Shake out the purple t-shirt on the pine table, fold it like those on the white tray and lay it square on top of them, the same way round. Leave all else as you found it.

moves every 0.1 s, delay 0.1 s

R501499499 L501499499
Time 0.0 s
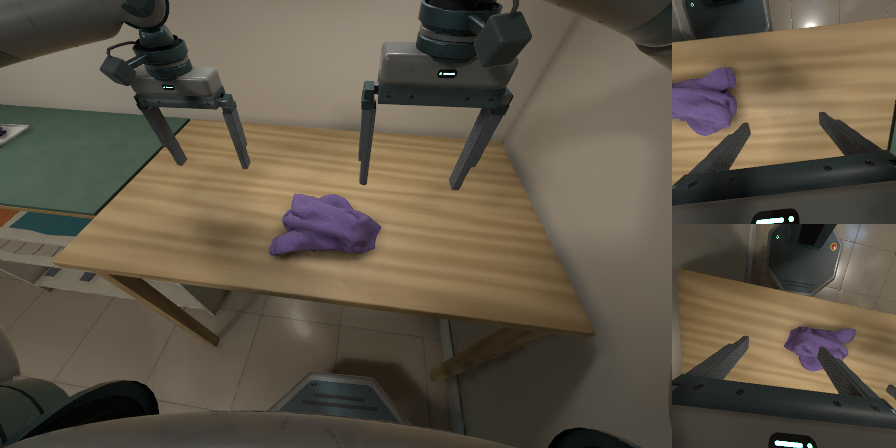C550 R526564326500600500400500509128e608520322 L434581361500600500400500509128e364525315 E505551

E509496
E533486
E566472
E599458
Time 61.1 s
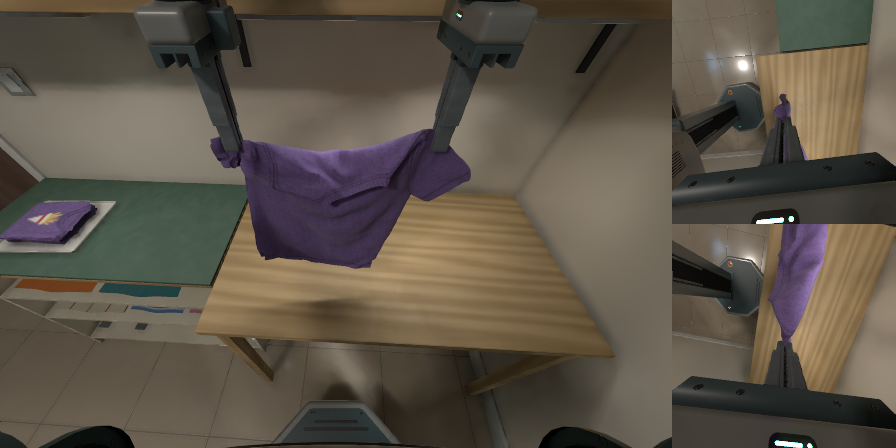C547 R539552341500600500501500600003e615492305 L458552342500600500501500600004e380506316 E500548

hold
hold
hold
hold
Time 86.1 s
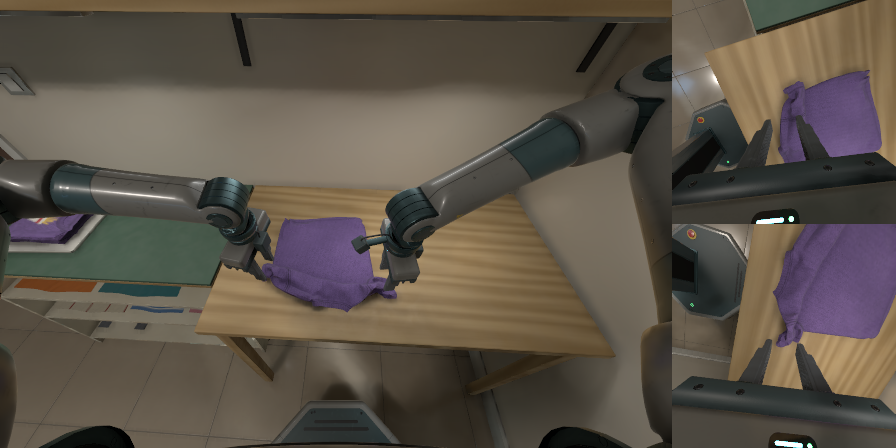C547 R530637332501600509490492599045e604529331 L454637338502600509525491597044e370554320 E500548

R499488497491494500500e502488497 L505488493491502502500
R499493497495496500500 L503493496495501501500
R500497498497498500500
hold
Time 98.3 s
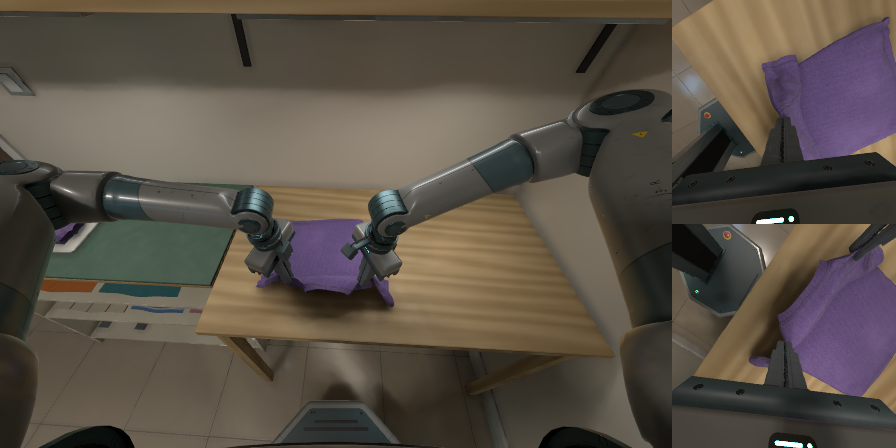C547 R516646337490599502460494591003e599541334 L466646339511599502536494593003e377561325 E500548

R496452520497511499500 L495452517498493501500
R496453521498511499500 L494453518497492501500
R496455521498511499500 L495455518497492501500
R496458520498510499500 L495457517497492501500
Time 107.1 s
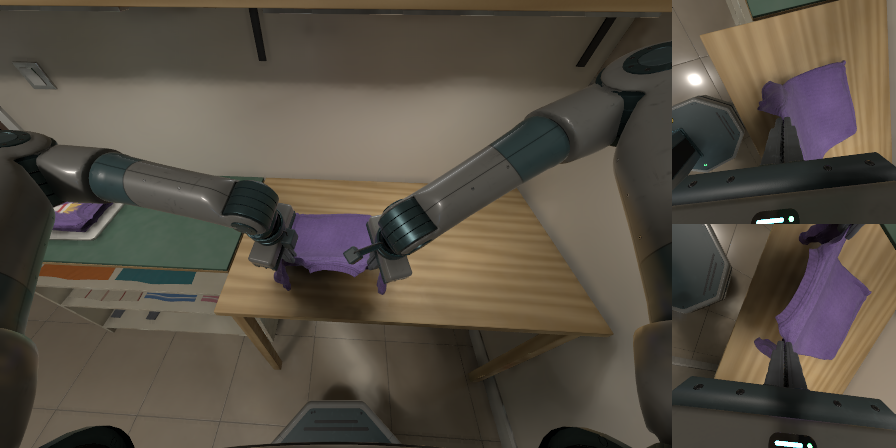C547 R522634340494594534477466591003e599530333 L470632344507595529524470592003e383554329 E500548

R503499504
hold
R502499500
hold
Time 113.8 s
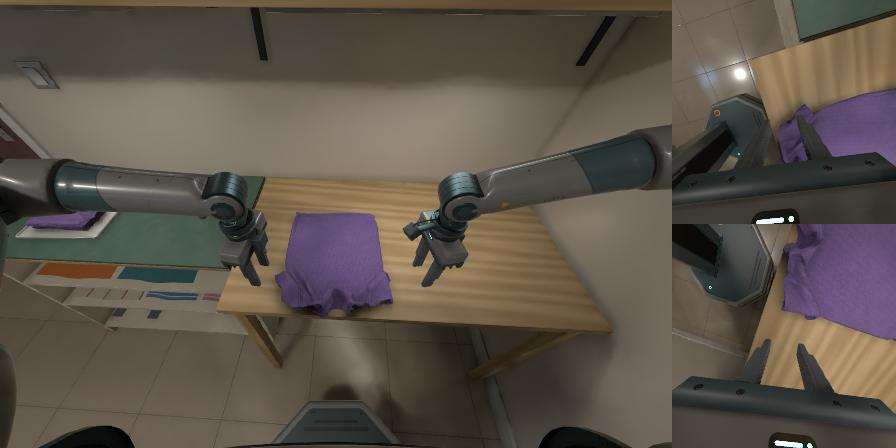C547 R554641336500600500484500599049e628537316 L449642337500600500518500598049e368555319 E500548

hold
hold
R499500499
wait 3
R494502497 L503502497
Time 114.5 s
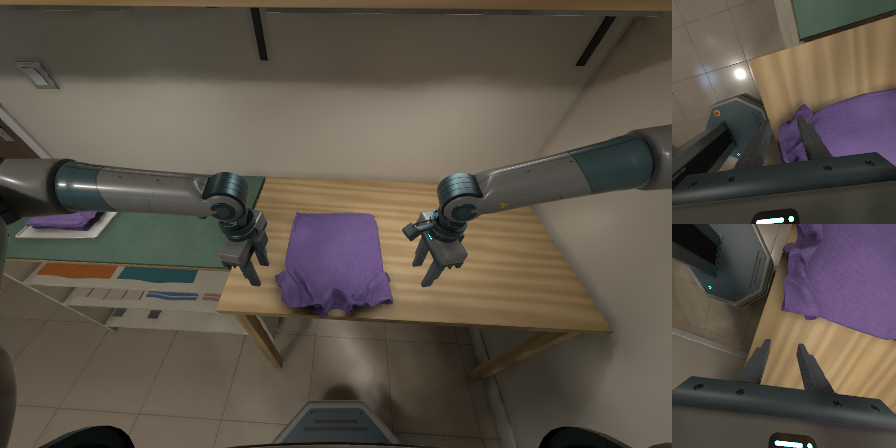C547 R554642336500600500484500599049e628537316 L449642337500600500518500598049e368555319 E500548

R488506495500500500497 L507506495500500500497
R477512492501500500500 L514512491501499500500
R469517491 L519517489
R461522488502500500500 L524523485502498500500
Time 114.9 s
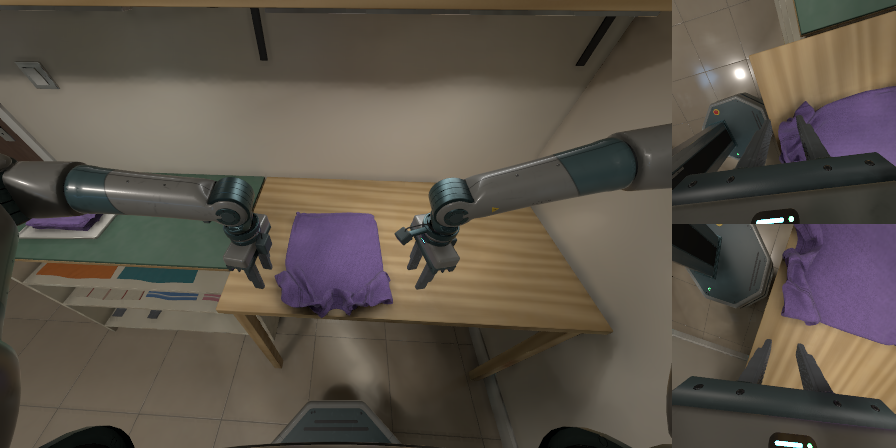C547 R548645334500600501484499599046e623540321 L453645335500600501518499598046e371558321 E500548

R456526486502500500495e458523530 L526526484502499499495e524519515
R455529486e456526529 L527528484502498499500e525521515
R458529487502500501500e458527525 L525529485e525523513
R466528489 L521528487e522524510
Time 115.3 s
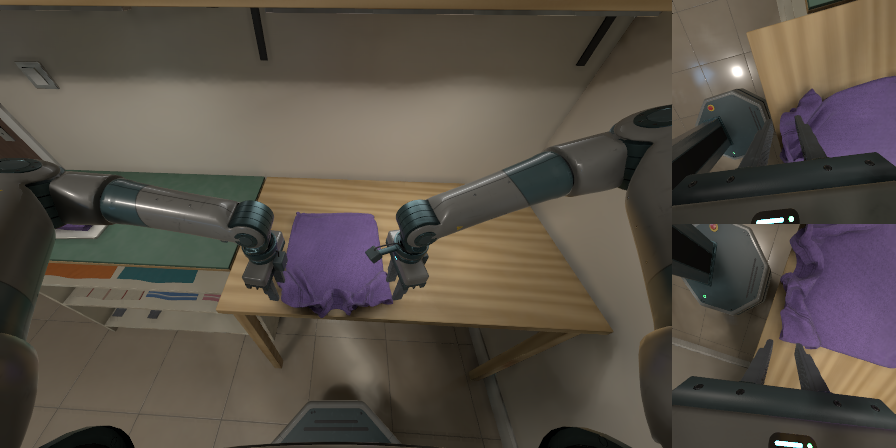C547 R533655330500600503484498599041e609548330 L462654330500600503516497599041e380565326 E500548

R474525492 L517526490501499500500e516525506
R484523495 L511523494e512521503
R491522497 L507522496e507517501
R497521498 L503521499
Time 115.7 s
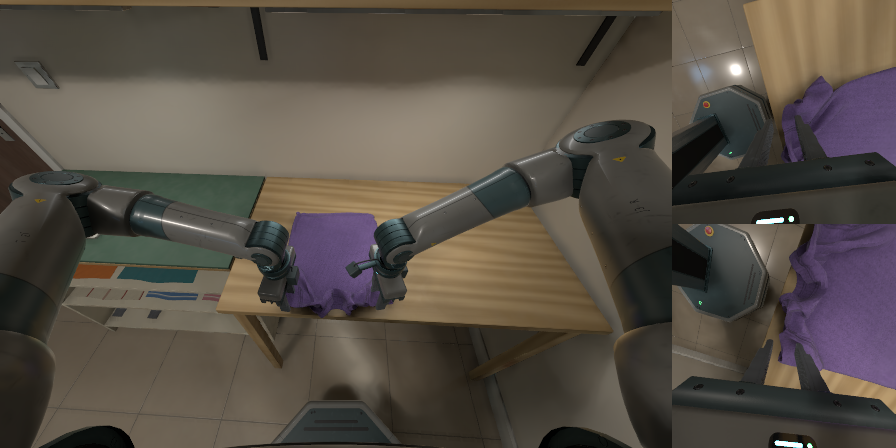C547 R527663328500600503484497599041e601555334 L466663327500600503515497599041e385572328 E500548

R498520499 L502519499
R499517499 L502516499
R499513499 L501513499
R500509499 L501510499
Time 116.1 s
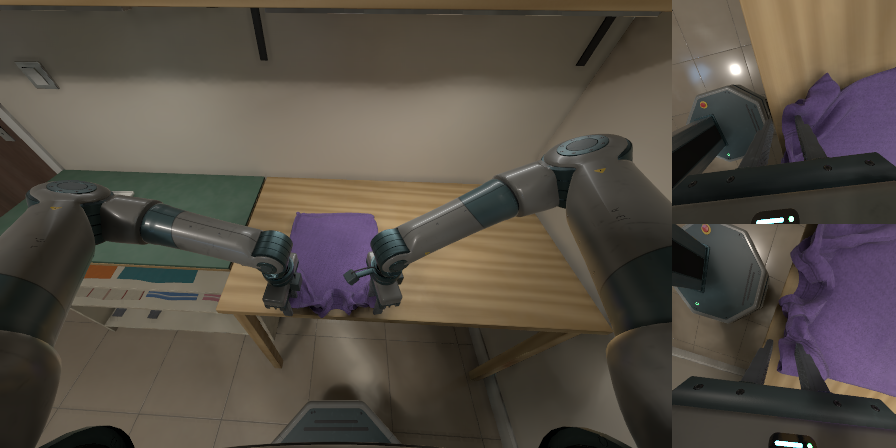C547 R526669328500600503484497599041e600561334 L467669328500600503515497599041e386576327 E500548

R500506499 L500506499
L500503499
R500502499 L500502499
hold
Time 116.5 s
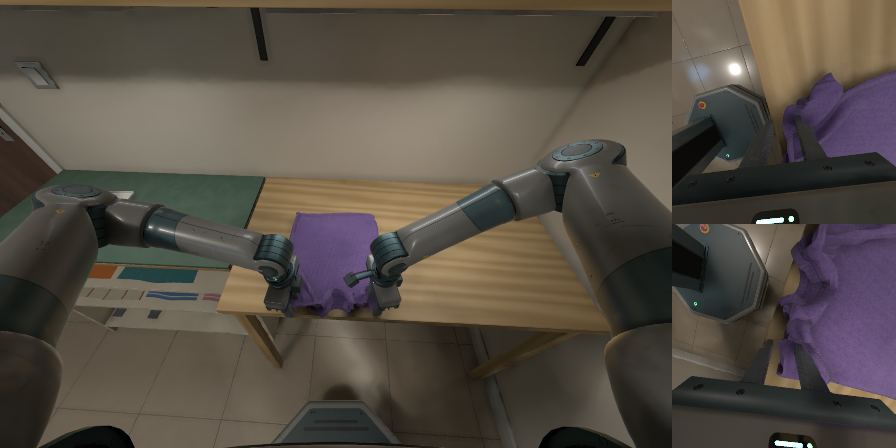C547 R526671328499600504484496599041e600562334 L467671327500600503515497599041e386577327 E500548

hold
hold
R500500499500500500489 L500500499500500500489
L500501499
hold
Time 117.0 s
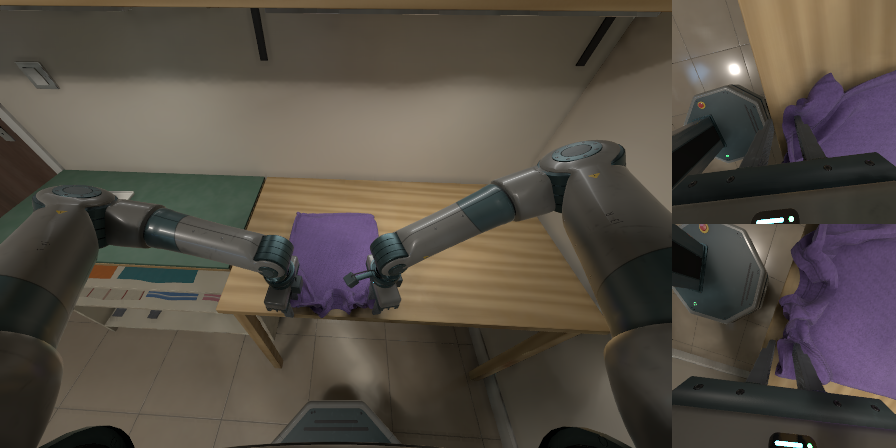C547 R526671329499600504484496599030e600562334 L467671328500600504515496599029e386577327 E500548

hold
R500501499500500500490 L500500499500500500490
L500501499
hold
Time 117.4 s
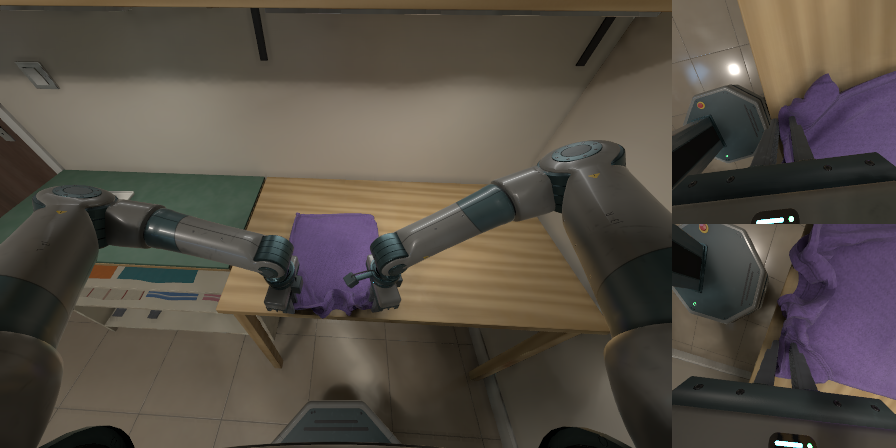C547 R526671329499600504484496599020e600562334 L467671328500600504515496599020e386578327 E500548

hold
R500501499500500500490 L500501499499500500490
hold
hold
hold
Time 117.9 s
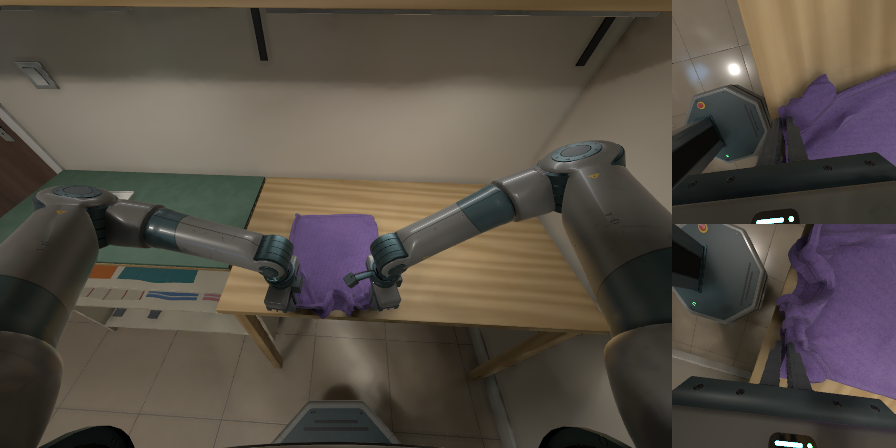C547 R526671329499600504484496599010e600562334 L467671328500600504515496599010e386577327 E500548

R500501499499500500495 L500501498500500500495
R500501499499500500495 L500501498500500500495
hold
hold
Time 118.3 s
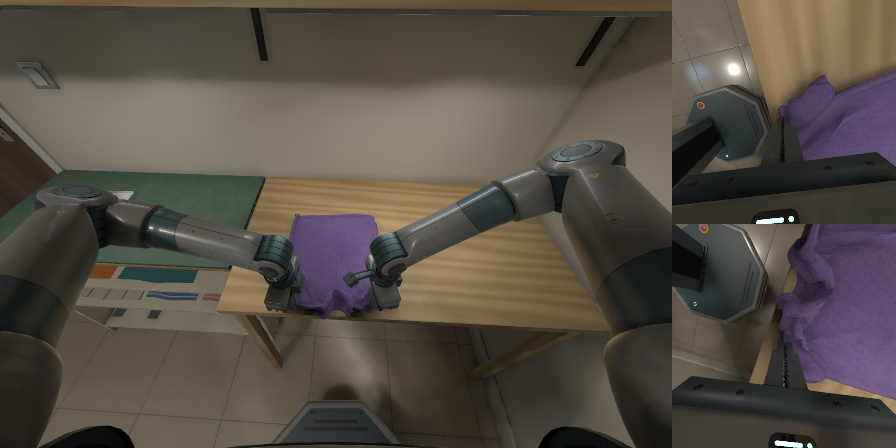C547 R526671329499600503484496599003e600562334 L467671328500600504515496599003e386578327 E500548

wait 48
R501497499 L499497499
R501492500 L499492500
R501484501 L499485501
R501478502 L499478503
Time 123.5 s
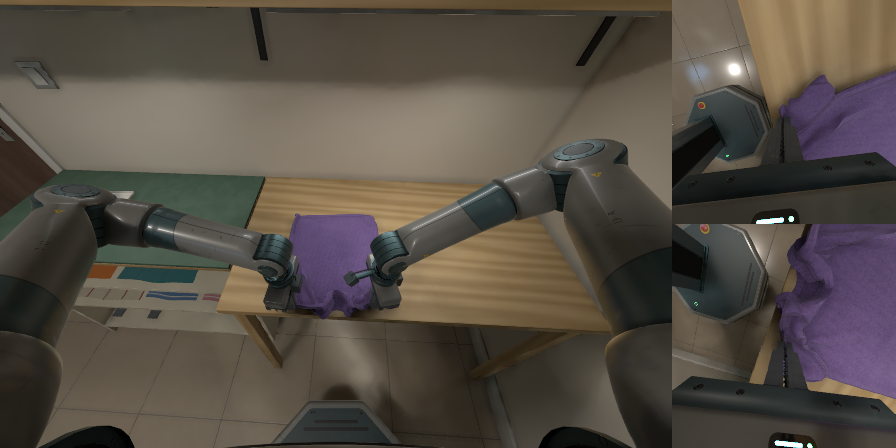C547 R526669329499600503484497599003e600561334 L467669328500600504515496599003e386576327 E500548

R502474502e504478500 L499473504
R503472503 L498472505
R503472506501500500500 L498472507
R503472508501501500500 L497473508501500500500
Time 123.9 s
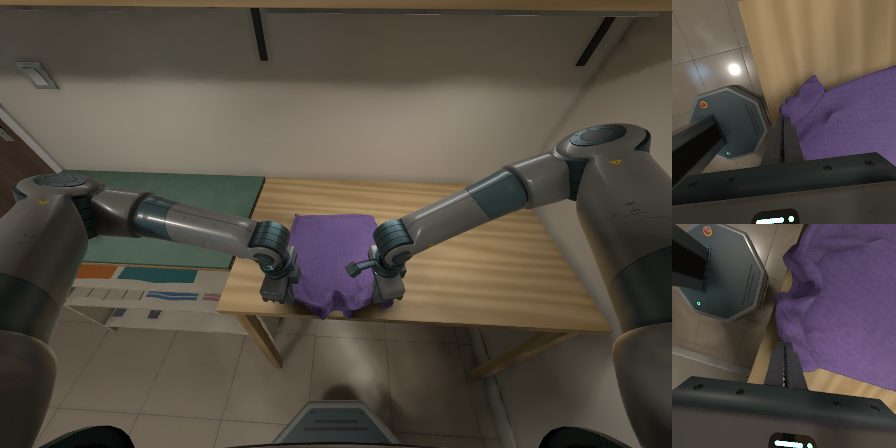C547 R527661330499600504484496599003e602553334 L466661330501600504515496599003e384570328 E500548

R504472510502502500500 L496471511502499500500
R506470513504503500500 L495470514504498500500
R507470514505503500500 L494469516505497500500
R507469516505504500500e508476495 L494469517505497500500e492478499
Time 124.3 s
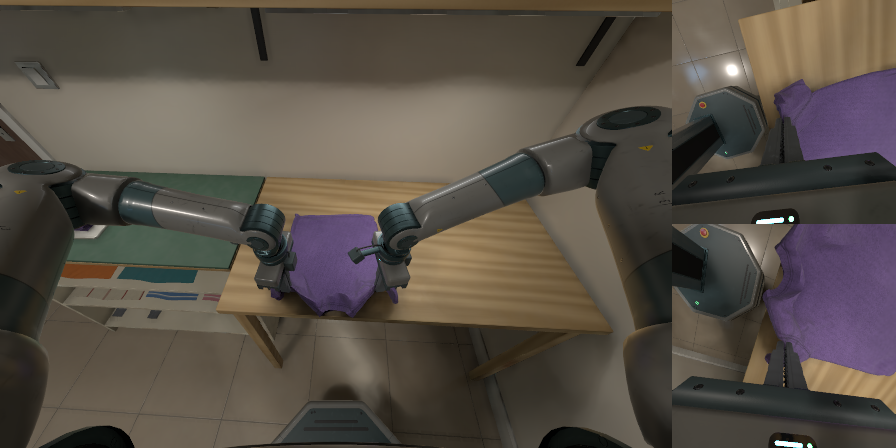C547 R528651334499600507486493599003e605547332 L464651334501600507513493599003e382564327 E500548

R507470517506504500500 L494470518505497500500e494477499
R507471517506505500500 L494472518505497500500
R506475515505504500500 L494475517506498500500
R506478513505504500500 L495478514505498500500
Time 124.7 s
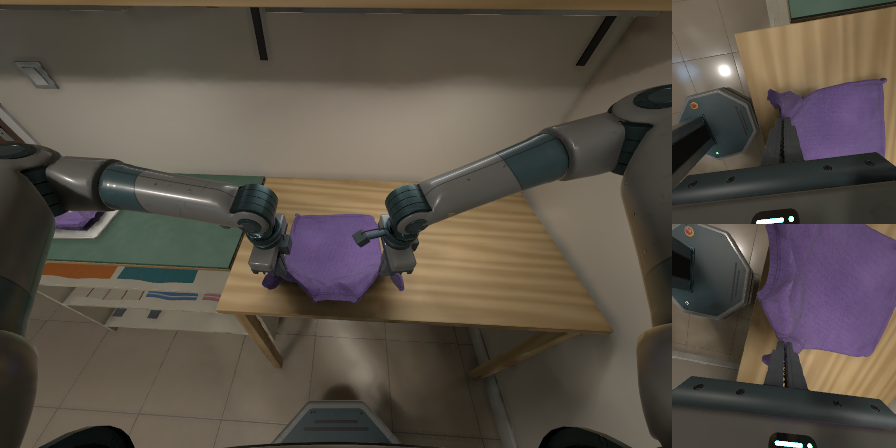C547 R531641340500599514491486599003e608539330 L462641341501599513510487599003e379556327 E500548

R505484510 L496483511504498500500
R503488507503502500500 L497487508
R502493504 L498493504502499500500
hold
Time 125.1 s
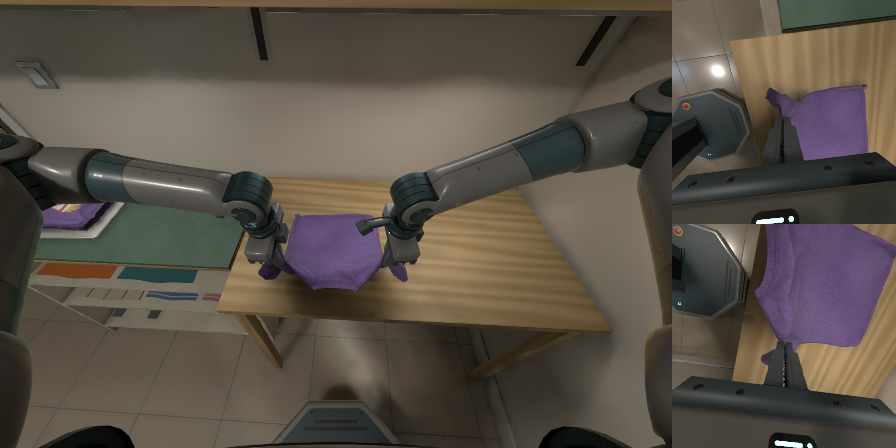C547 R532637343500599517494483598003e610536329 L461637344500599517508483598003e378554326 E500548

hold
R500499499
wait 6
R500500500503499500500 L500500500502501501500
R501502501505498499500 L500501501505502501500
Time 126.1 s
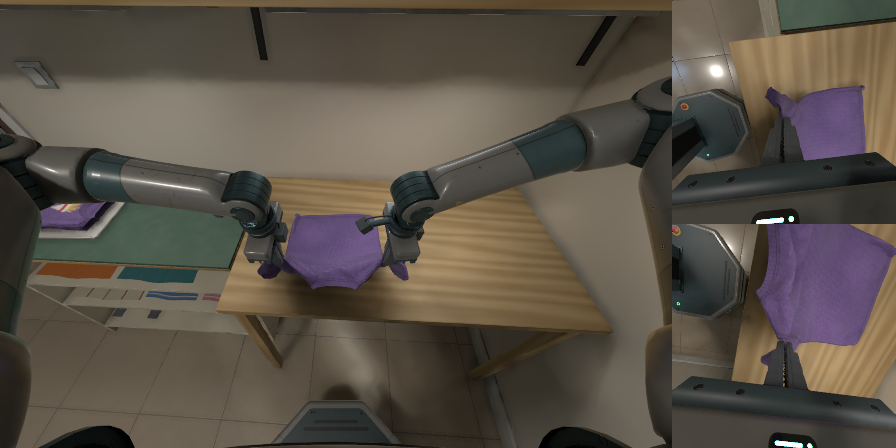C547 R532637344500599517494483598003e610536329 L461637344500598518508482598003e378554326 E500548

R501504502509497498500 L500504502509503501500
R501506503513496498500 L499506503513504501500
R501508504516495498500e494512505 L499509504516505502500
R501510505518494498500e492515506 L499510505518506502500
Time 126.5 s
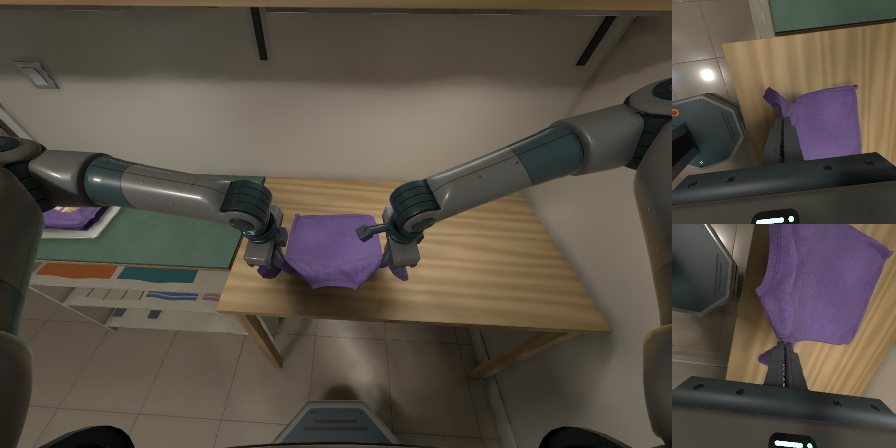C547 R532638345501596528490472596003e608539330 L461638345500596528512472595003e378556326 E500548

R501511505518494498500 L499511505519506503500
R501512504517494498500 L500512504517506502500
R501512503514495498500 L500512503514505502500
R501513502511497499500 L500513502510504501500
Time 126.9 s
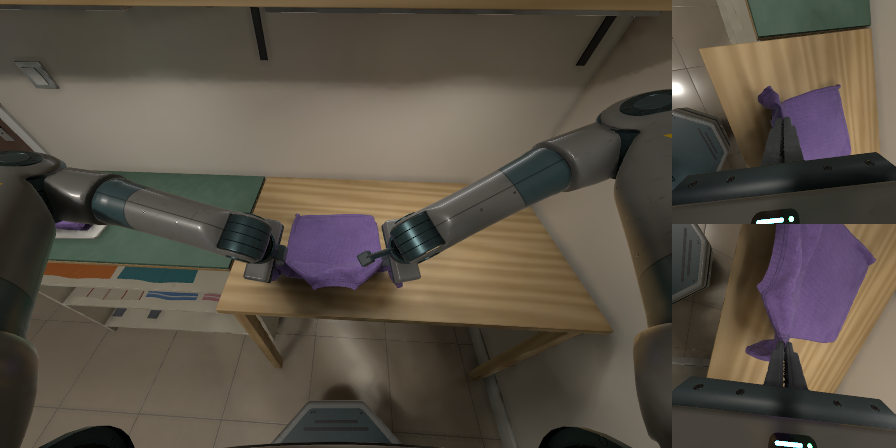C547 R533642347501590545483456588003e606543331 L460642347500589545518456588003e379561326 E500548

R500514498 L500513499
R500515494 L500515494503501500500
R500517489 L500516489
R500518485 L500518484e504516499
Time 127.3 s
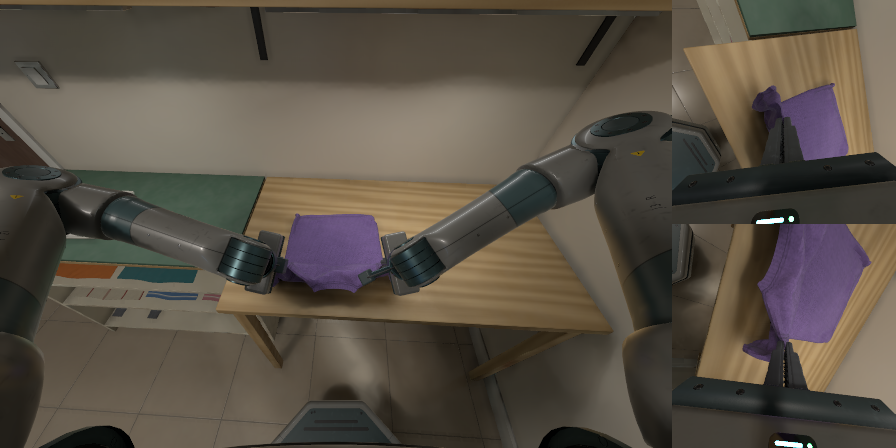C547 R533647346500585553481448583003e605553333 L460647347501585553522448583003e380569325 E500548

R500519480 L500519480
R500519478 L500519478
R500518478e497529498 L500519478
R500518479e502533495 L500517480
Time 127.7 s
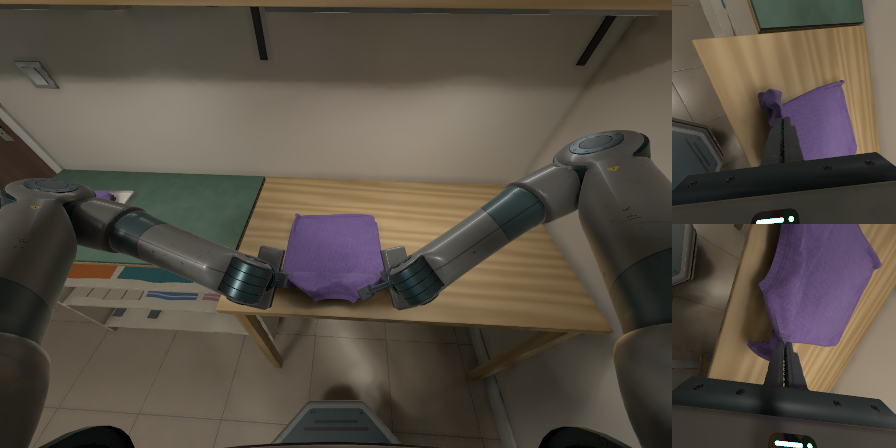C547 R533654340500585553481448583003e603561333 L460654341501585553522448583003e381575325 E500548

R500516482e501531494 L500516482
R500515484e501526495 L501515483
R500515485 L500515484
R500515484 L500515484
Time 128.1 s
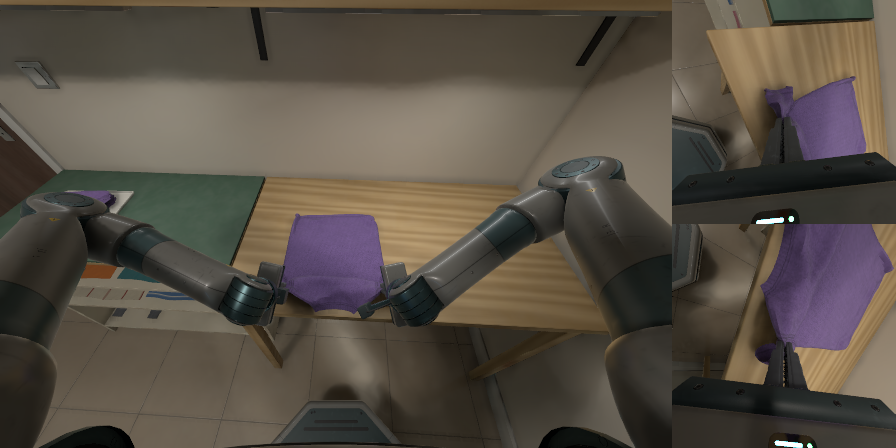C547 R533660334501585553481448583003e603571331 L460660335501585553522448583003e382581324 E500548

R501514484 L500514484
R501513485 L500513485
R501512486 L499512487
R501510488 L499510488
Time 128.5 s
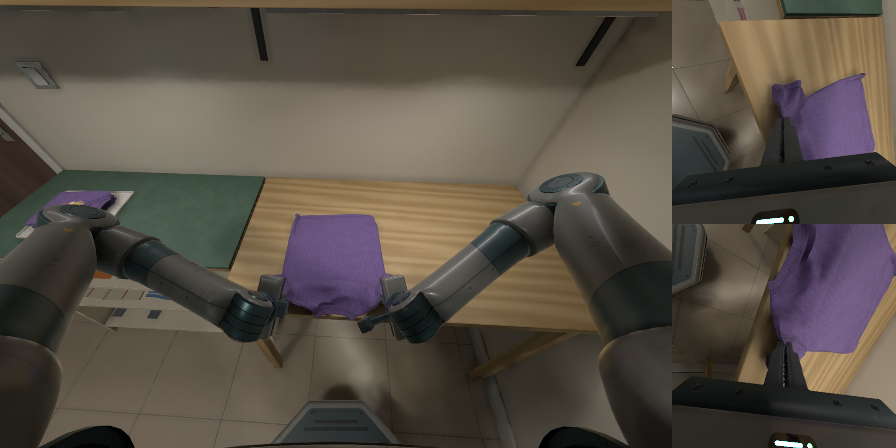C547 R533665330500585553481448583003e602577330 L460665330501585553522448583003e383587322 E500548

R500508491 L500507491
R500505494 L500505493
R500503496
L500501498
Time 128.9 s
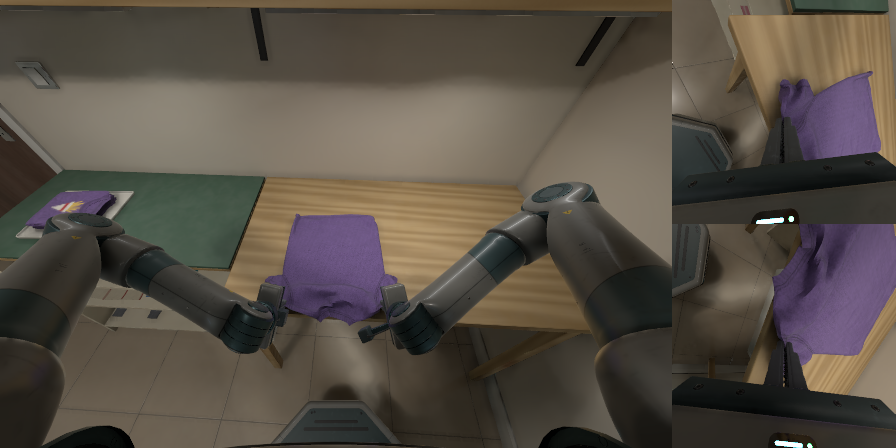C547 R533668327501585553481448583003e602580329 L460667328501585553522448583003e383589321 E500548

hold
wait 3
R502500498 L499500498
R503500497 L497500497
R504501496 L496501496
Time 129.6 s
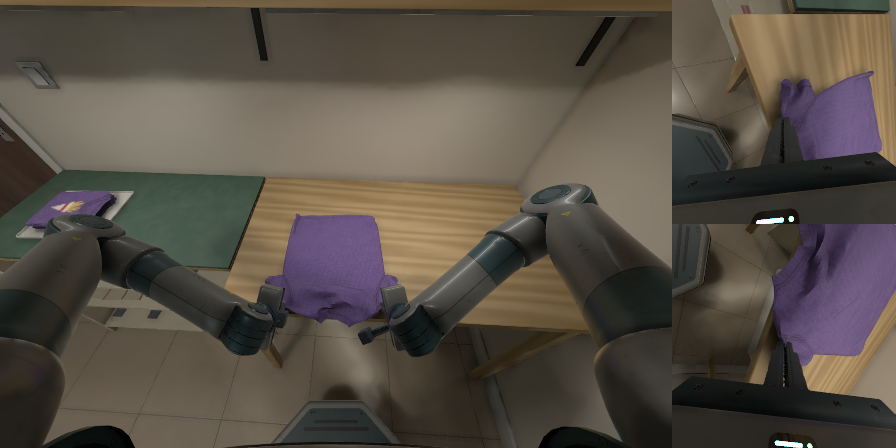C547 R533668327500585553481448583003e602581329 L460668327501585553522448583003e383589321 E500548

R505501496 L496501496
R505501496 L496501496
R505501497 L496501497
L497501497
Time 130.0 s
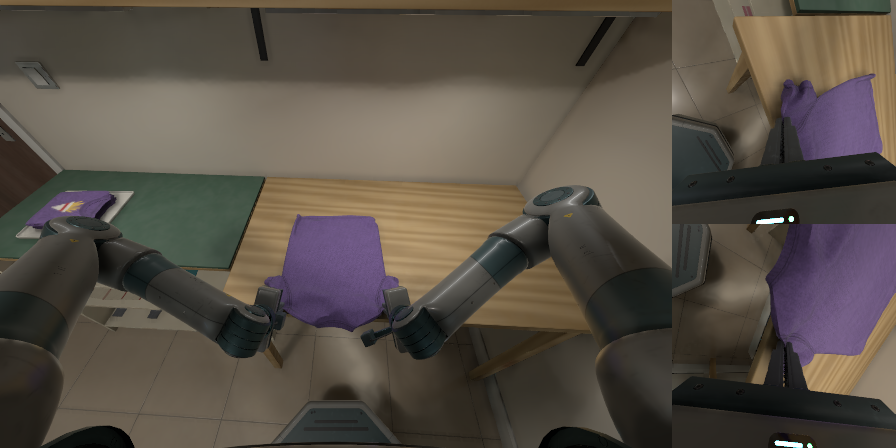C547 R535668326500585553481448583003e603581328 L458668326501585553522448583003e381590320 E500548

R502500498
hold
hold
hold
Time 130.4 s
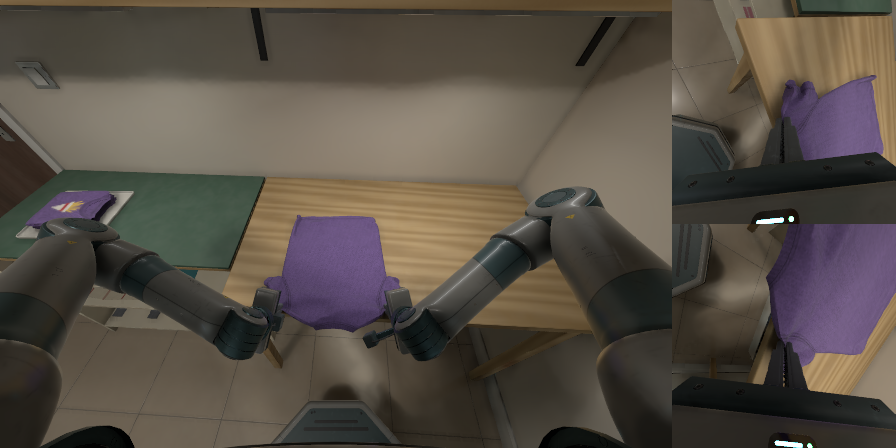C547 R535669325500585553481448583003e604581328 L458669326501585553522448583003e381590319 E500548

hold
R500499499500499500508 L500498499500500500508
R500498499500499500521 L500498499500500500521
R500497499 L500496499e503496503
R500496499 L500496499
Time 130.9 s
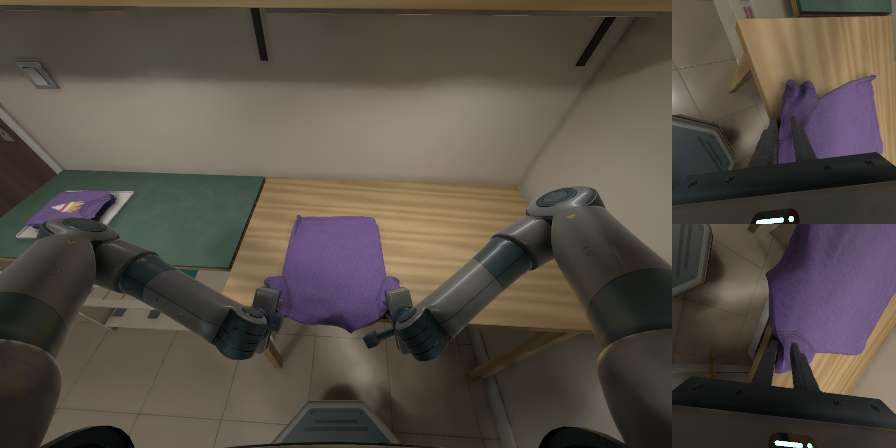C547 R535668325500585553480448583024e604581328 L458668326501585553522448583024e381590319 E500548

R500493498499500500500 L501493498499500500500
R500490497496500500504e501486503 L500491498496499500504
R500488496492500500500e503477504 L500487496493498500500
R501485495489500500500 L500484495489497499500
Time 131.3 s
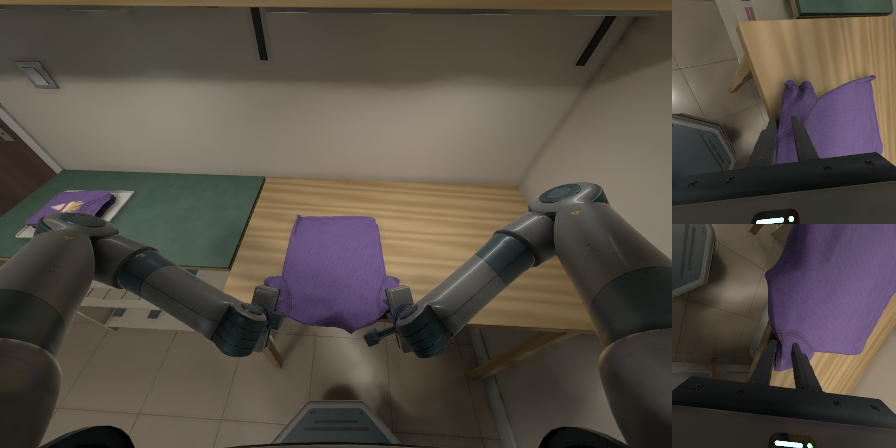C547 R535666325500587549480452585028e605577329 L458666326500587550521451585028e381586321 E500548

R501483494486500500500 L500482493486497499500
R501481493484500500500 L500481494484497499500
R500482493483500500500 L500482494483497499500
R499483495484500500503 L501484495484496498503
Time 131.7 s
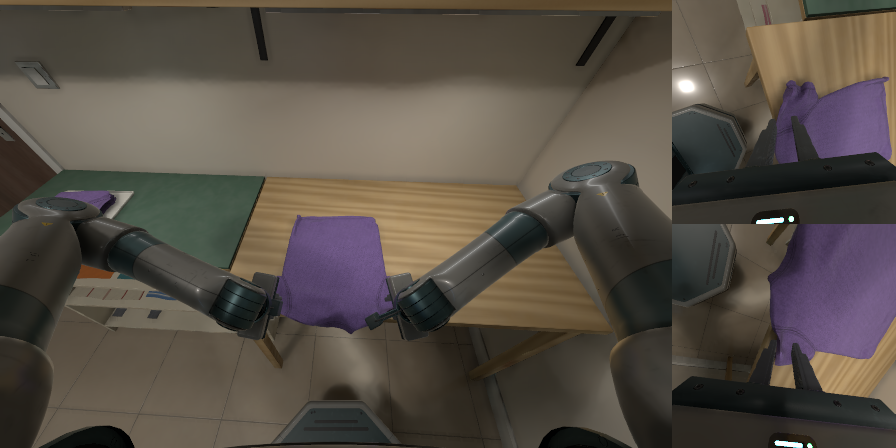C547 R536660323500594534480467592028e608566330 L457660324500594534517466593028e378577322 E500548

R499485497488496499500 L501486496488492498500
R499486500492491499500 L500487498493488497504
R499487503496487498500e502474501 L499488500496485498500
R498487506497485498500e501473501 L498489501497483498500e500497500
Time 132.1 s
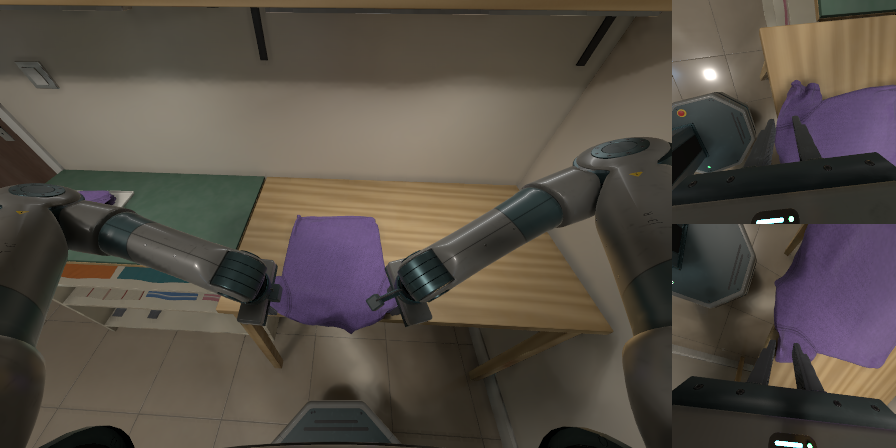C547 R535656323499597523472478593031e610556330 L458656323499597523505477597032e377573323 E500548

R498488509498484498500e499473501 L497490502498482498500e499494501
R497488512498484498503 L496490503498481497500
R497488515498484498500 L495490504498480497500
R496487516497483498500 L495490504498479497503
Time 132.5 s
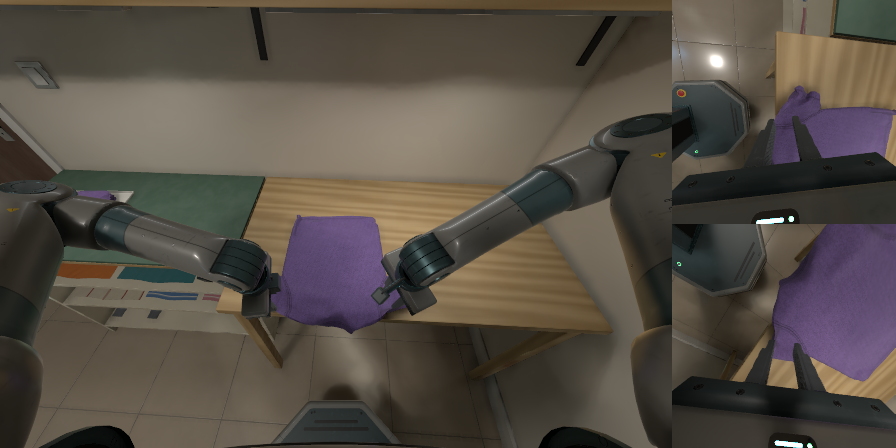C547 R534652327498598520455481587034e610547330 L456652324497598520484479596032e376571322 E500548

R496487518497483498500 L495490505498479498500
R496488519497482498500 L494491506498478498500
R496488522497482498500 L493491506498478498500
R495488523498482498500 L493491506498478497500
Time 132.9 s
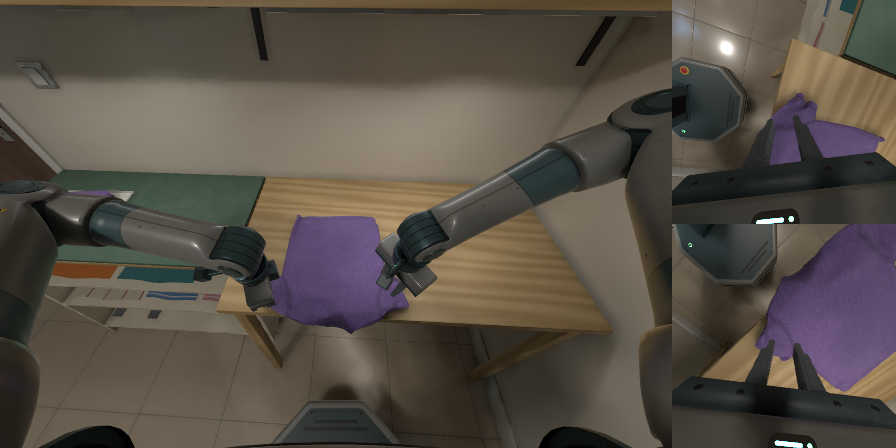C547 R533648333496599516437485576034e609539330 L454649326495598517459483590035e374570321 E500548

R495488524498482498500e496485500 L493491506498478497500
R495488525498482498500 L492491507497477497500
R494489526497482498500 L492491507497477497500
R494489527497483498503 L492491508498477497503
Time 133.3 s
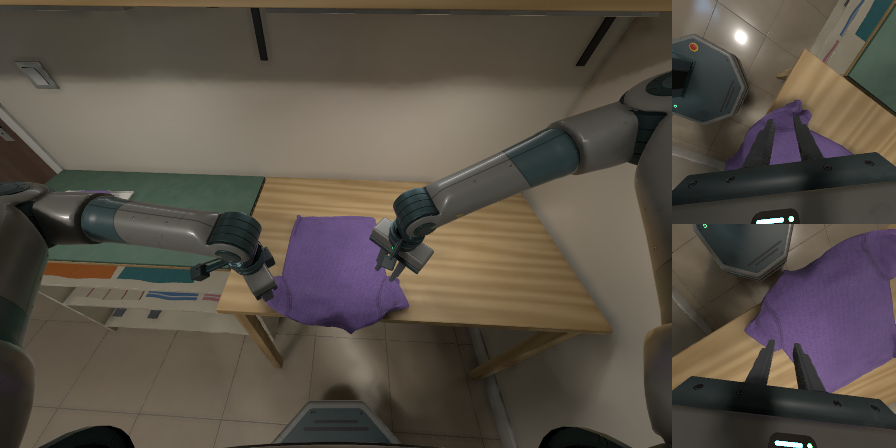C547 R531644342496599512422489562034e607534330 L452647329495599512437487576035e371570319 E500548

R494489527498483498500 L492492508498478497500
R494489527498483498500 L492492508498478498500
R495489527498483498500 L492492508498479498500
R495490527498484498500 L492492508498479498500e492495495
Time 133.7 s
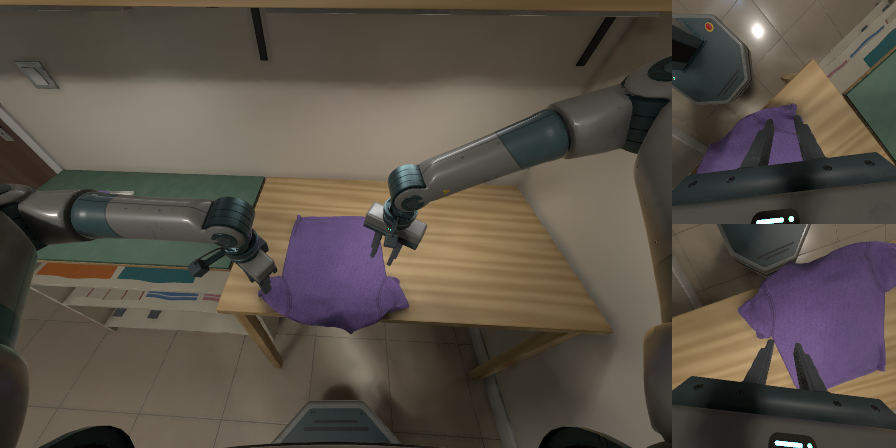C547 R529641351496600508411493546037e604530331 L449644332495600509419491558038e369569317 E500548

R495491526498484498500 L492493507498480497500e492494494
R495491526498485498500 L493493507498480497500
R495492525498485498500e486499506 L493493507498481498500
R494492524498486498500e486499506 L493494507498482498500
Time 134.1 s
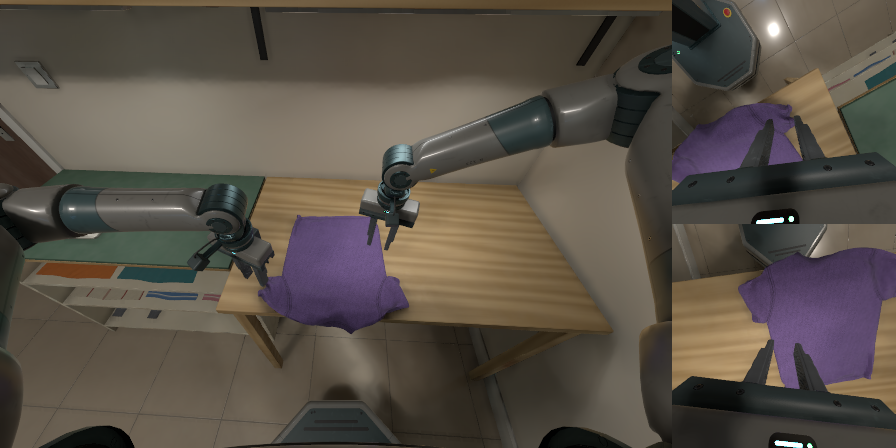C547 R528638361497600504404496529037e600529332 L446642335497600505407495537038e366567315 E500548

R495493523499487499500 L493494507498483498500
R496493522499488499503 L494495506498484498500
R496494520499489499500 L494495505499485498500
R496494518499490499500 L495495504499487498500
